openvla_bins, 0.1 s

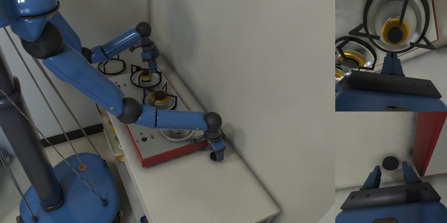R 213 183 1242, 20 65 74, -40 -63 66, 60. L -71 -218 1483, 20 77 60, 37 -63 69, 4. Base. Camera 1007, 4 -73 -68

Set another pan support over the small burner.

128 129 129 128 128 128 162 128 129 129 128 128 128 0 128 128 128
